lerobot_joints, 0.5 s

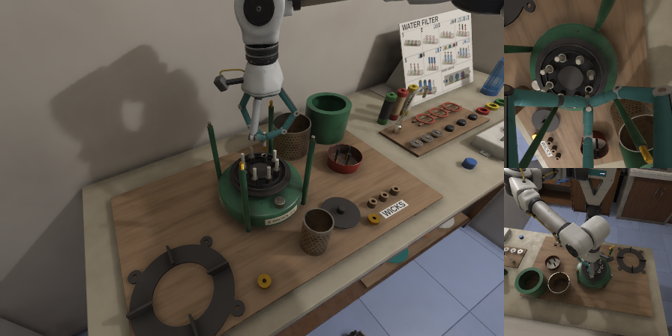R joints 107 15 -103 73 -75 85 -78, 586 36 949, -1 -1 -100, 69 -72 0, 3, tips 0 -7 166, 7 4 167, -7 5 166. Torso joints 305. Camera 182 271 1322, 65 -32 -69, -48 -88 -5
{"j1.pos": 107.0, "j2.pos": 15.3, "j3.pos": -103.4, "j4.pos": 73.3, "j5.pos": -75.3, "j6.pos": 84.8, "j7.pos": -77.8, "grip.pos": 2, "thumb_x.pos": 0.0, "thumb_y.pos": -7.2, "thumb_z.pos": 166.2, "index_x.pos": 7.1, "index_y.pos": 4.0, "index_z.pos": 166.5, "middle_x.pos": -7.4, "middle_y.pos": 4.6, "middle_z.pos": 166.4, "t1.pos": 304.6}

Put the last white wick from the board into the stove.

{"j1.pos": 106.3, "j2.pos": 15.5, "j3.pos": -103.6, "j4.pos": 73.6, "j5.pos": -76.0, "j6.pos": 83.7, "j7.pos": -78.0, "grip.pos": 0, "thumb_x.pos": 0.0, "thumb_y.pos": -2.1, "thumb_z.pos": 163.8, "index_x.pos": -1.5, "index_y.pos": -0.7, "index_z.pos": 161.4, "middle_x.pos": 0.8, "middle_y.pos": -0.4, "middle_z.pos": 161.4, "t1.pos": 304.6}
